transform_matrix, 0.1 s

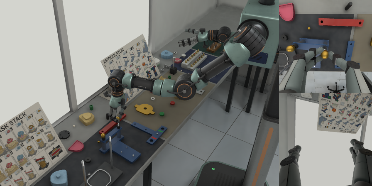R 474 -245 1134, 97 4 -25, -7 99 -12, 126, tips 0 -75 146, 12 74 147, -12 74 147. L 601 381 946, 1 1 -100, -24 -97 -1, 10, tips 0 14 144, 12 -13 146, -12 -13 146. Base. Camera -12 1476 2019, 33 -73 -59, -91 -41 0
right matrix: -0.239 -0.069 0.969 0.474 -0.134 0.990 0.038 -0.245 -0.962 -0.121 -0.246 1.134; gripper: 0.126; thumb: 0.000 -0.075 0.146; index: 0.012 0.074 0.147; middle: -0.012 0.074 0.147
left matrix: 0.971 -0.238 0.011 0.601 -0.238 -0.971 0.013 0.381 0.008 -0.015 -1.000 0.946; gripper: 0.010; thumb: 0.000 0.014 0.144; index: 0.012 -0.013 0.146; middle: -0.012 -0.013 0.146
base: 0.000 0.000 0.000

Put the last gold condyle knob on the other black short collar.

right matrix: -0.239 -0.069 0.968 0.474 -0.134 0.990 0.037 -0.244 -0.962 -0.121 -0.246 1.134
left matrix: 0.967 -0.255 0.007 0.597 -0.255 -0.967 0.020 0.382 0.001 -0.021 -1.000 0.941; gripper: 0.000; thumb: 0.000 -0.003 0.136; index: 0.012 0.001 0.140; middle: -0.012 0.001 0.140
